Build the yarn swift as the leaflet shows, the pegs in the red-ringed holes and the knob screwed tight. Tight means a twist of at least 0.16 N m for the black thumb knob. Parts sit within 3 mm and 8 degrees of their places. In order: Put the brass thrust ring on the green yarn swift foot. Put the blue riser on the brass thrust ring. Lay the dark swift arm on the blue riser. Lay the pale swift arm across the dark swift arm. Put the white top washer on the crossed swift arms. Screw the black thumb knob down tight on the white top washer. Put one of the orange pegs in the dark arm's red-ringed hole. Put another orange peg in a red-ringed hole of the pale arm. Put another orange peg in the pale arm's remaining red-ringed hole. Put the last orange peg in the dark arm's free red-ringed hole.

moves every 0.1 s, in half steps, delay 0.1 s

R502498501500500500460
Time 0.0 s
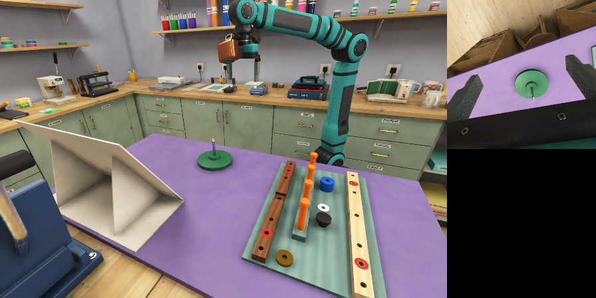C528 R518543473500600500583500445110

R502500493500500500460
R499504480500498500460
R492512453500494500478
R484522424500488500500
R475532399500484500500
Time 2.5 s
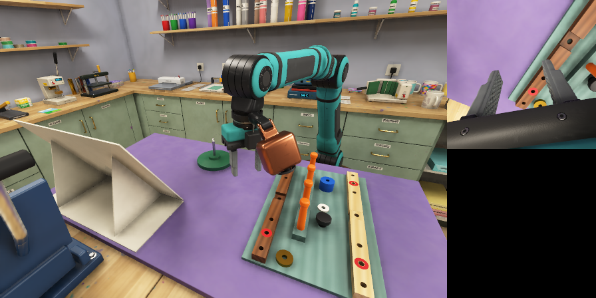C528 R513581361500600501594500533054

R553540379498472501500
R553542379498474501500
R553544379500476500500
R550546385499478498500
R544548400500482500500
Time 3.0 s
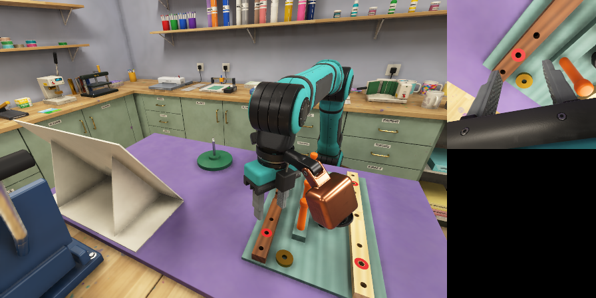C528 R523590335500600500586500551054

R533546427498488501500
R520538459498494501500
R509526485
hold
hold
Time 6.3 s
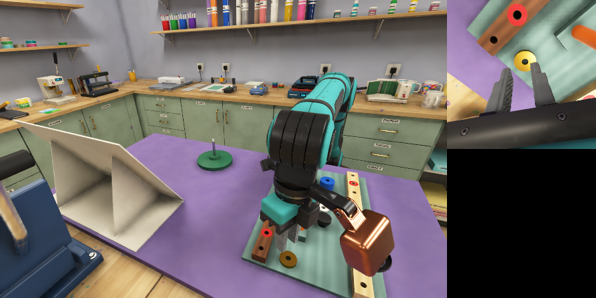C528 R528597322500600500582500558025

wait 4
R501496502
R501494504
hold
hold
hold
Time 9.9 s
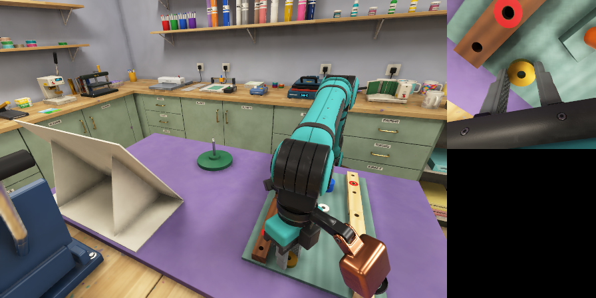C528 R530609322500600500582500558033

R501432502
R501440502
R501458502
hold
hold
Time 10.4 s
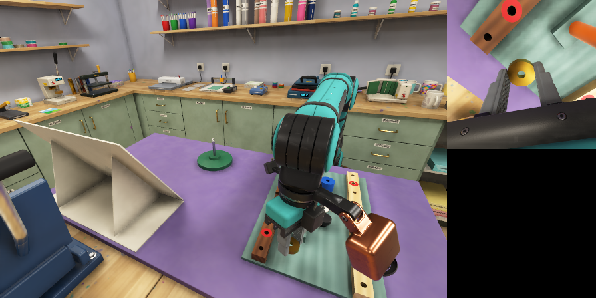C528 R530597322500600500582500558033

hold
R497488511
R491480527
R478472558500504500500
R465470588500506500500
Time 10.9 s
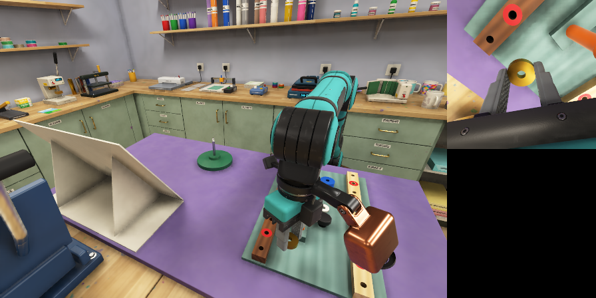C528 R529595324500600500582500558033

R455470613500510500500
R449470627500510500500
R448472632500512500500
R448474634501512502500
R448474634501514502500
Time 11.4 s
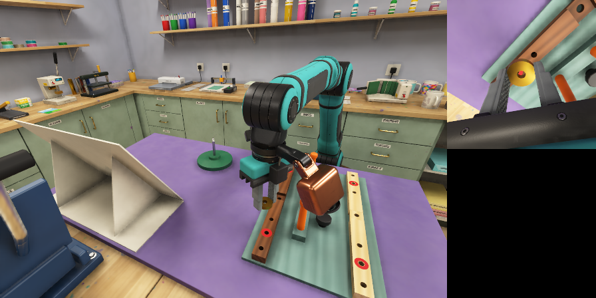C528 R520590347500600500585500552033

R448474632501516502500
R448474632500516500500
R448476632502516499500
R448476634502516499500
R448476634502516501500
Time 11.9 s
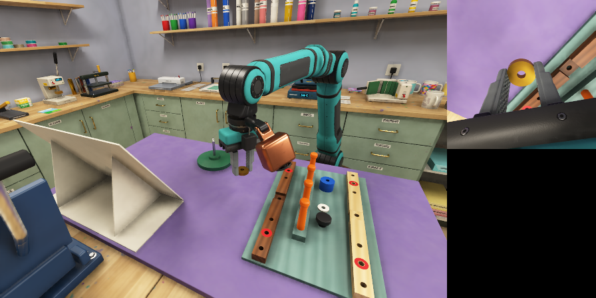C528 R509585375500600500591500542033

R448474634501516502500
R448474632501514502500
R448474632500514500500
R448476632502514499500
R450478631502512501500
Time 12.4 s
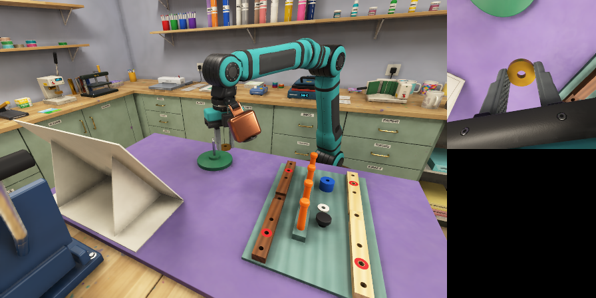C528 R497581403500600500595500532033

R451482629502512501500
R456488615501508502500
R464496598501508502500
R476510564
R488518534
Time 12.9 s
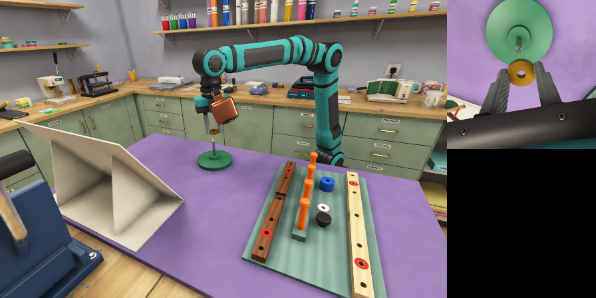C528 R487579427500600500597500525033

hold
hold
R502498501500500500500
hold
R502498501
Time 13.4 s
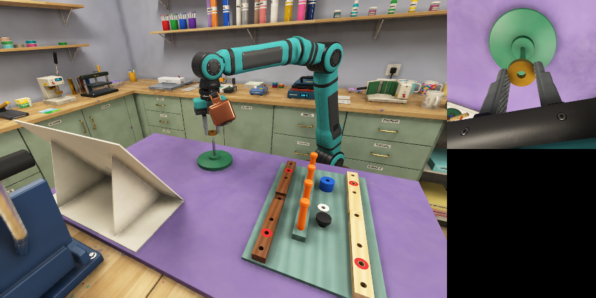C528 R486581430499600500597501524033

hold
hold
hold
R506496498
hold
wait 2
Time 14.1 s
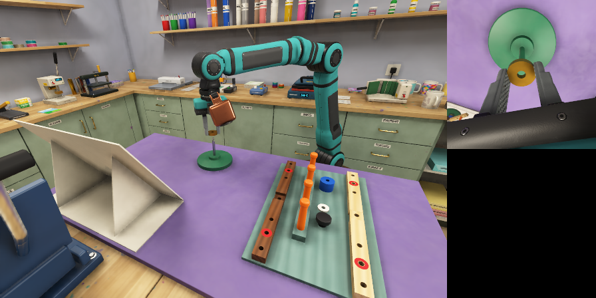C528 R487581430499600500597500524033

hold
R502506501
R504514501
R504522501
R504520501
R502520501
R502522501
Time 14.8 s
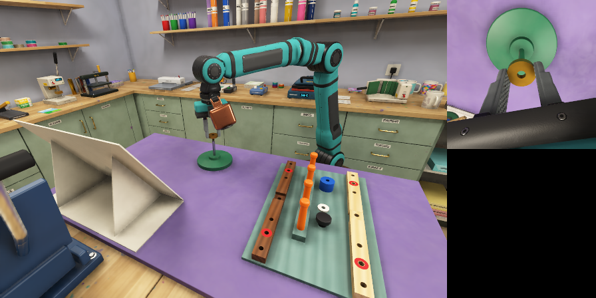C528 R487585430499600500597500524033

R502530499
R502538499
R504548501
R502558501
R502558501
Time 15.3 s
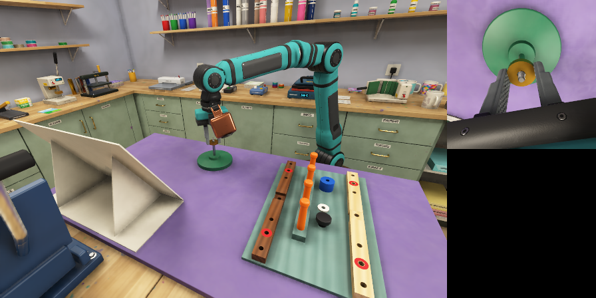C528 R487592430499600501597500524033

R502556501
R502542501
R504528501
R502512499
hold
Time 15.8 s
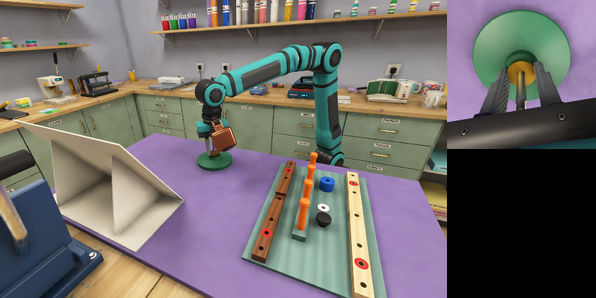C528 R487603430499600500597500524033

R502498499
hold
hold
R502498501500500500517
hold
hold
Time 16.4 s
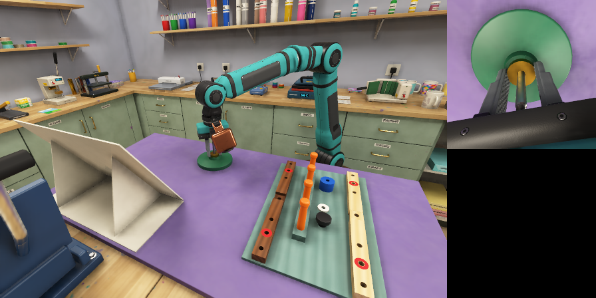C528 R487604430499600500597500524043

hold
R504488499
R502474499
R502446499
R502414501500498500500
R504388501500492500500
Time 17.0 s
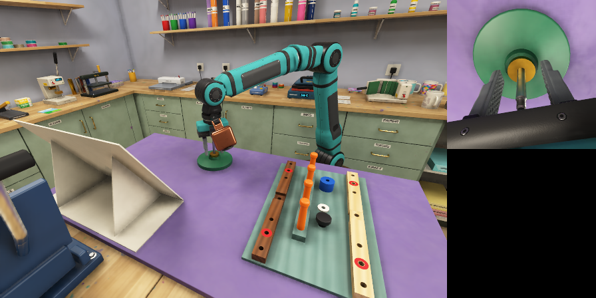C528 R487601430500600500597500524050

R510372497500486500500
R524382490500482500500
R547404475500482500500
R576438459500480500508
R601470444500476500500
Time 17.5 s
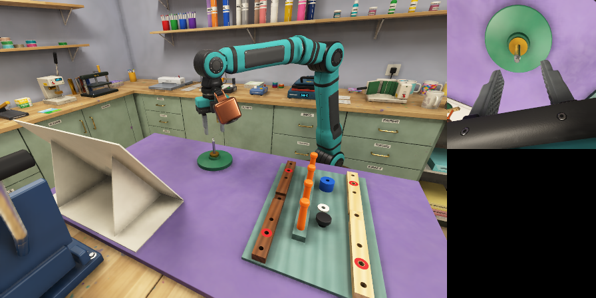C528 R490578428499600500594500533050

R619490435500472500500
R627500431500468500500
R629502431500466500500
R628502429499464498500
R628502429499464498500
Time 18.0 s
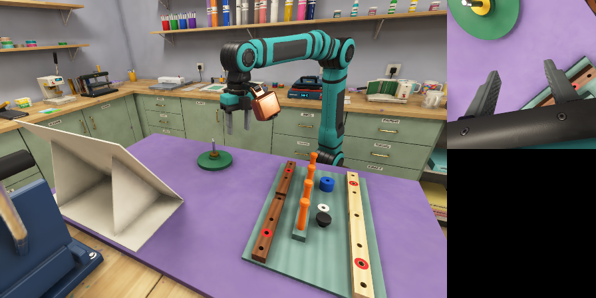C528 R513575415499600500586501551058

R631502430499464498500
R631502430499464498500
R631502430499464498500
R628502429499464498500
R628502429499466498500
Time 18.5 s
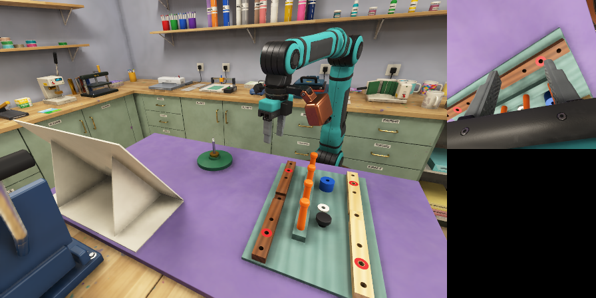C528 R539576400499600501569500572058

R628502429498468499500
R629504431498468499500
R616516436498472499500
R598538447499476498500
R569564463499480498500
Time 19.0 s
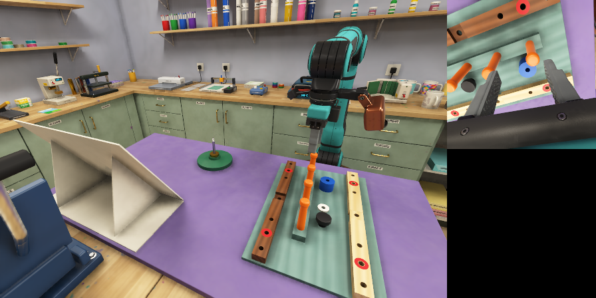C528 R566577385499600500550500586058

R540592479499482498500
R518596491499486498500
R506580498499490498500
R502550501
R501522502
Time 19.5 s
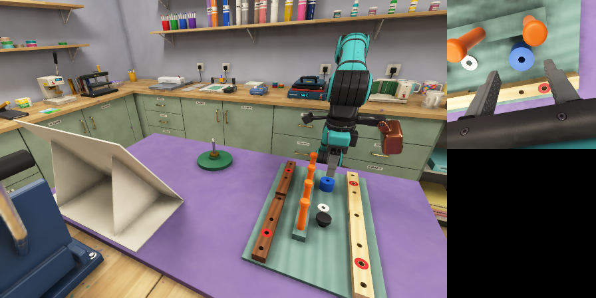C528 R575594380500600501539499592058

hold
hold
R501498502
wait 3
R499498502
hold
hold
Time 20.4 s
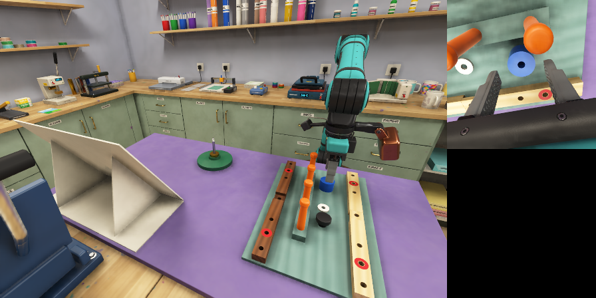C528 R575597380500600500538500592058

hold
R501510502
R501524502
R501540502
R501546502
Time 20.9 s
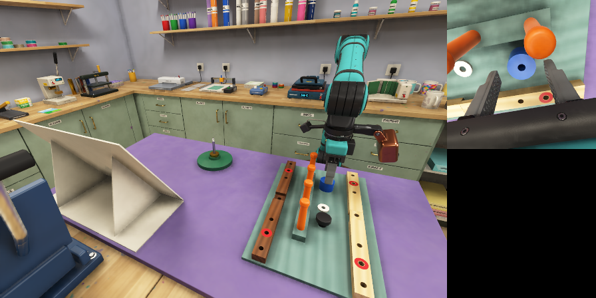C528 R574599380500600500539500592058

R501542504
R501530502
R501516504
hold
hold
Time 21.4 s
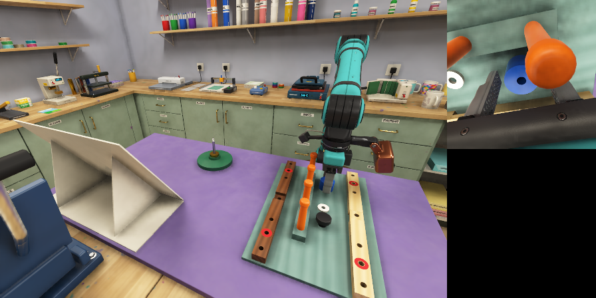C528 R574607380500600500538499592058

hold
R500498500500500500471
hold
hold
hold
R501492502
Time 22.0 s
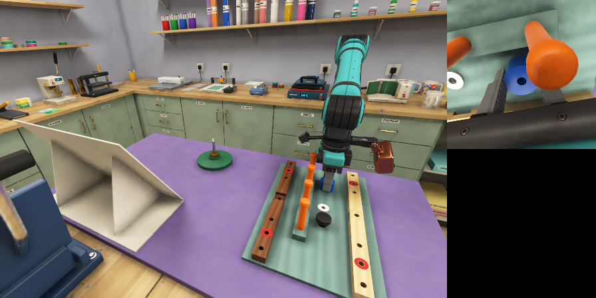C528 R574607380500600500539499592038

R501482502
R501464502
R501444502
R501436504
R501440502
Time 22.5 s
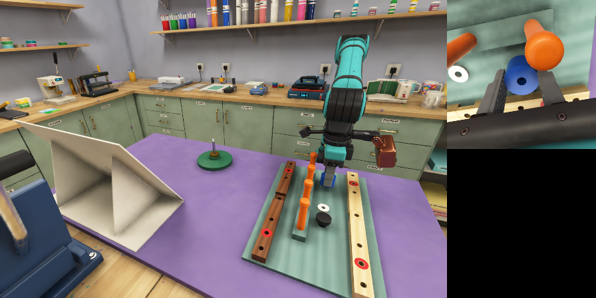C528 R574601380500600500538500592038

R501458502
hold
R501490502
hold
hold
R501484502
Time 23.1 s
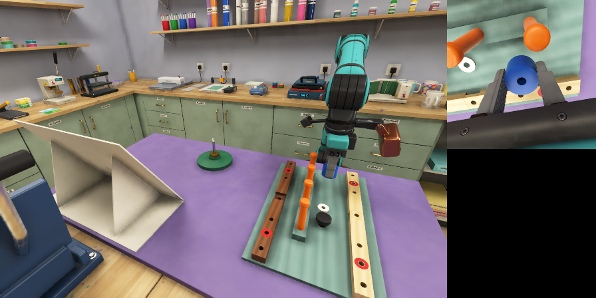C528 R574594380500600500538499592038

R501468502
R501436502498504501500
R499410502498506501500
R486396510500508500500
R468404521500508500500
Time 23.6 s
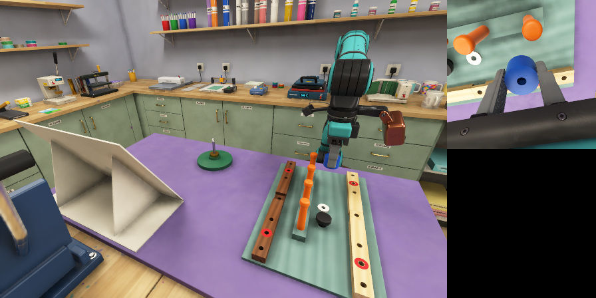C528 R574584380500600500540500591038

R439430537502510499500
R412456552501512502500
R392478562501514502500
R383488568501514502500
R382494568500514500500
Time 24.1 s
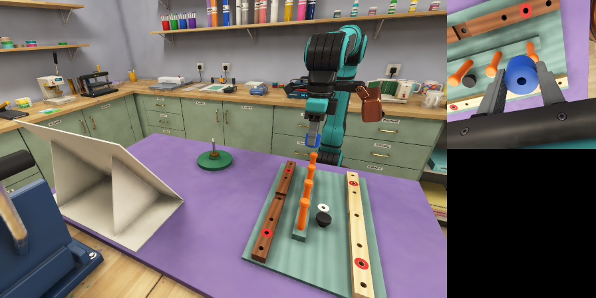C528 R559572389500600500548500588038

R380494571502516501500
R380494571501516502500
R378494571501516502500
R380494571501516502500
R380496569502516501500
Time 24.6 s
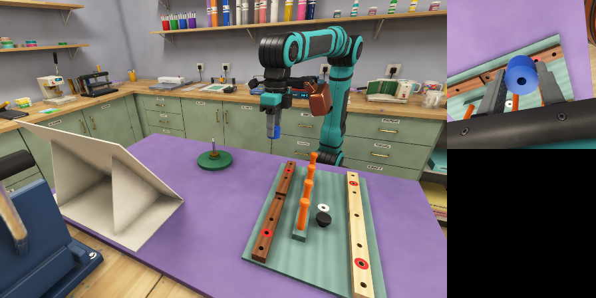C528 R534571403501600500557500582038

R380496569502516501500
R380496571501516502500
R380494571501514502500
R382494568501514502500
R383496568501512502500
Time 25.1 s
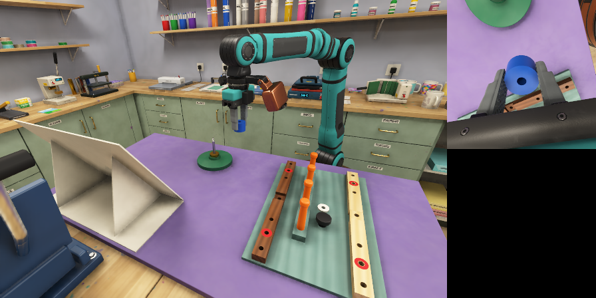C528 R508571418501600500566500575038

R387504565501512502500
R409524553501510502500
R434542540
R464550522502504501500
R484544510
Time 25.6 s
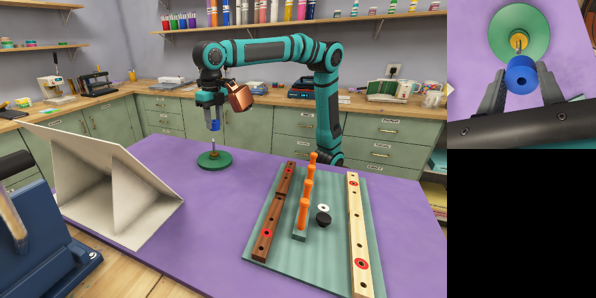C528 R488575429500600500571500570038

R497526503500502500500
hold
R502500501
hold
hold
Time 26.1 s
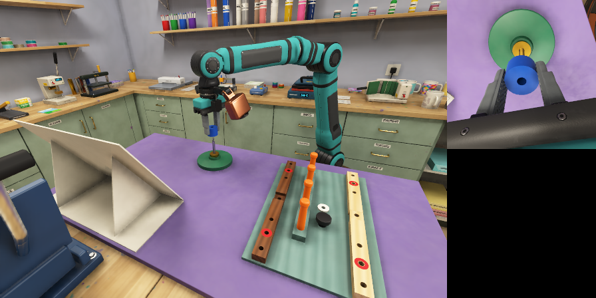C528 R486580430500600500572500569038

hold
hold
hold
R506496498
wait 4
R502506499
R502514499
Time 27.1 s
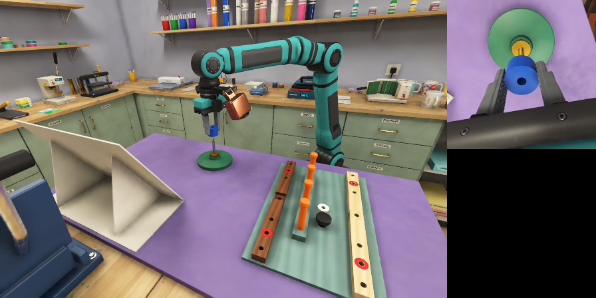C528 R487580430500600500572500569038

R502518501
R504518501
R504518501
R502520499
R502526499
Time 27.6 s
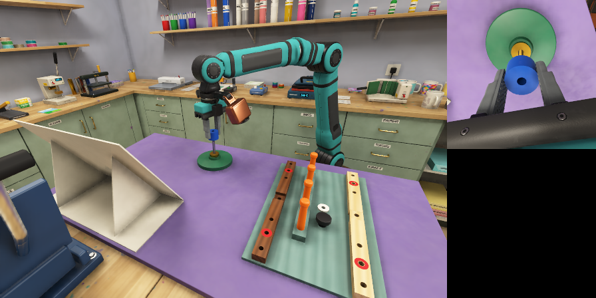C528 R487584430500600500572500569038

R502532501
R502544501
R502550501
R502552501
R502546501
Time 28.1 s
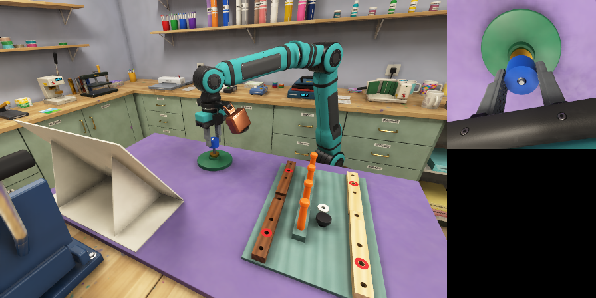C528 R487593430500600500572499569038

R504536501
R504524499
hold
hold
hold
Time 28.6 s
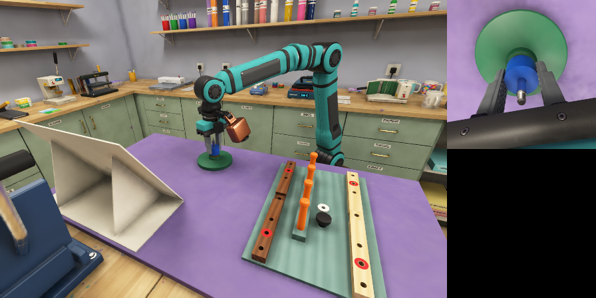C528 R487600430500600500572500569038

R502498501500500500516
hold
hold
hold
R502494499
R502484499
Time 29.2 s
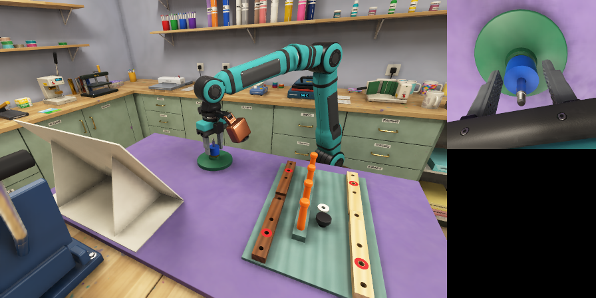C528 R487600430500600500572499569054

R502470499
R502450501
R506434498
R513434488500506500500
R528448474500512500500
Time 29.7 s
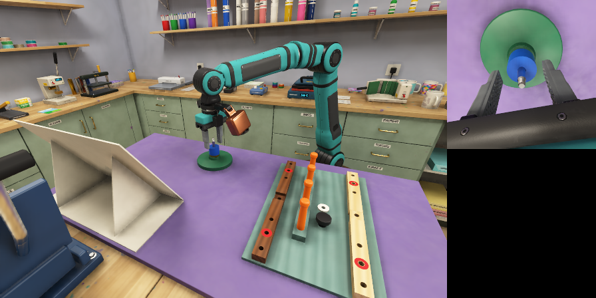C528 R487592430500600500572500569054

R548468448500524500500
R568484428500536500490
R582496410500548500500
R589504404500556500500
R590508402500562500500
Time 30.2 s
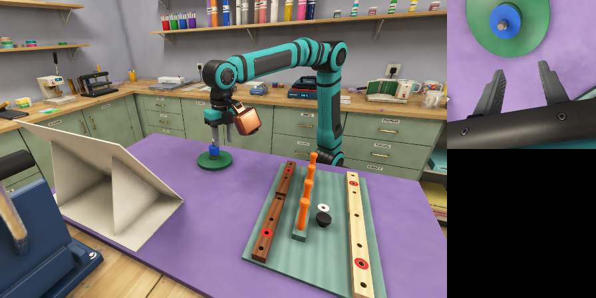C528 R498587417500600501586499551044

R589510400498566501500
R589512400498568501500
R589512400498570501500
R590512402500568500500
R590512402498566501500
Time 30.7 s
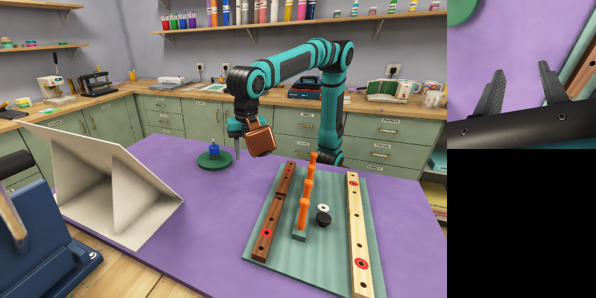C528 R516590396500600500600500505044

R590516402498560501500
R589518404498556501500
R579522415500544500500
R564526429500534500500
R542526456498520501500
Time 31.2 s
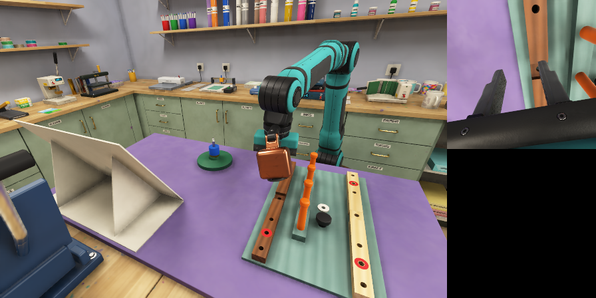C528 R534594376500600501593500464044

R521526478
R507516494
hold
hold
R502498501500500500500
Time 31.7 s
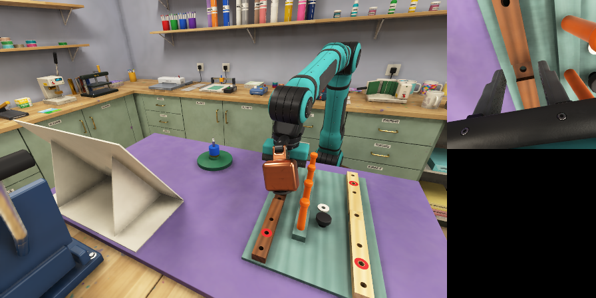C528 R538598371500600500591500458044

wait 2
R501510502
R501524504500502500500
R501540504
R501548502
R501542502
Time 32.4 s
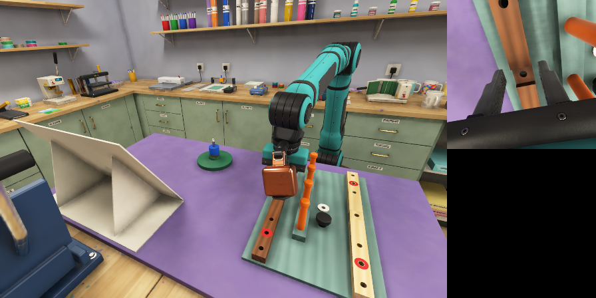C528 R538603372500600500591500458044

R501532502
R502516501
hold
hold
hold
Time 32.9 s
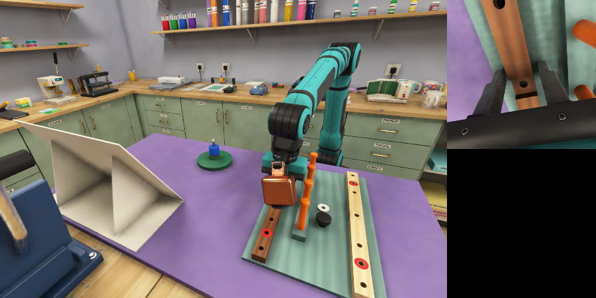C528 R538608372500600500591500458044

R501498502500500500475
hold
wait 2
R501492502
R501484502
R501470502
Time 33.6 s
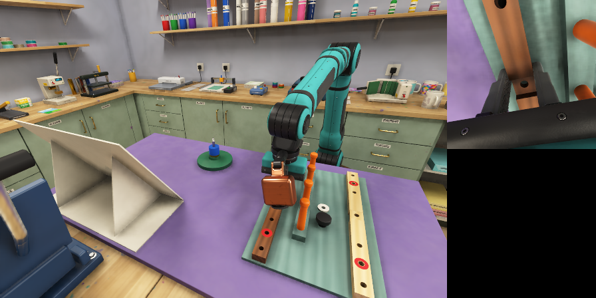C528 R538608372500600500591500458030

R502452501
R502446501
R502450501
R500466500
R500480500
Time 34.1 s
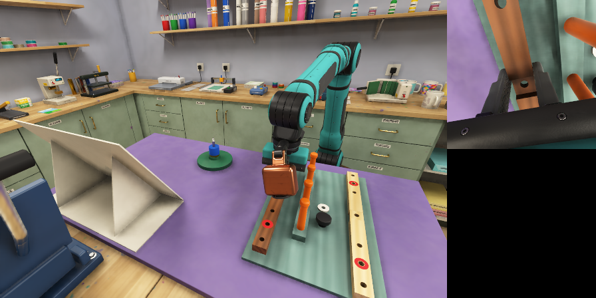C528 R538600372500600500591500458030

hold
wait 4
R501496504
hold
hold
hold
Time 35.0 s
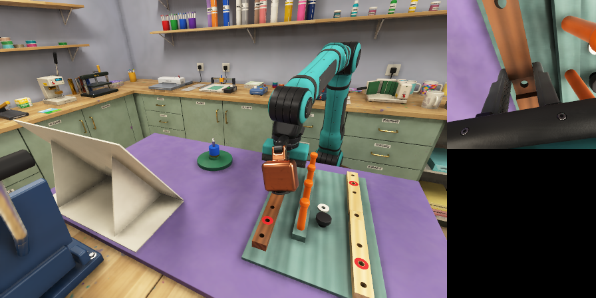C528 R538598372500600500591500458030

hold
R494490508500504500500
R486480518500510500500
R469470539500522500500
R453464558500534500500
R444464569498546501500
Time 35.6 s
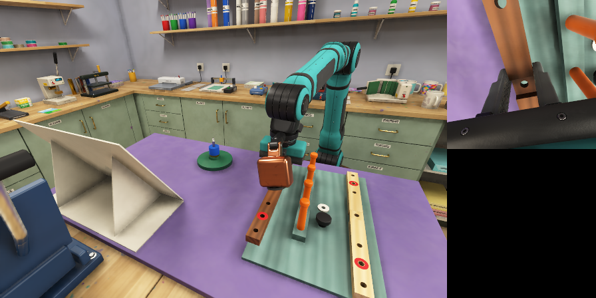C528 R536596374500600500588500453030

R440466572498552501500
R444470569501554502500
R446474568502556501500
R450476563502556501500
R452478560500556500500
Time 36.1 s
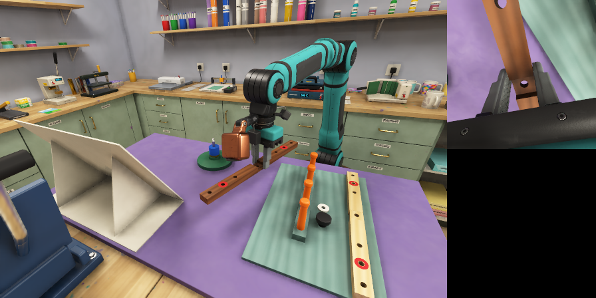C528 R524590388500600500565500424030

R453476558500556500500
R453478558500556500500
R453476558501556502500
R454476560501554502500
R454476560501554502500
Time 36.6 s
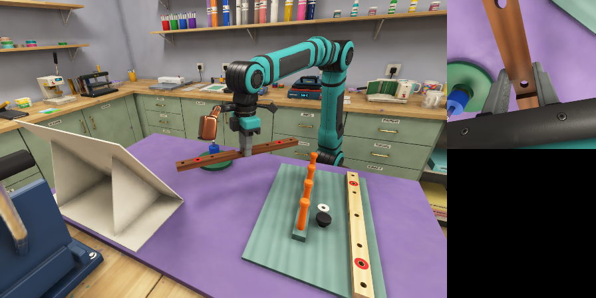C528 R513586401501600500529499404030

R452476560500556500500
R450476561500556500500
R449476565502556499500
R444476571502554501500
R441476575502554501500
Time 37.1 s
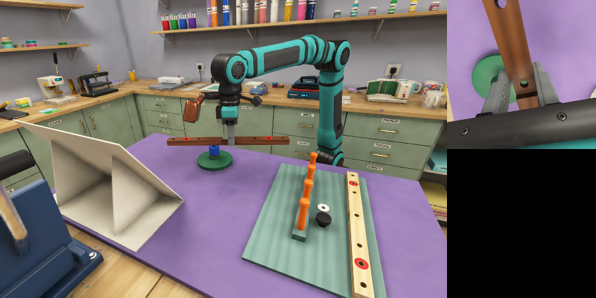C528 R502582413500600499488499401030

R442484571501546502500
R450494563500536500500
R468506542500522500500
R483514523
hold
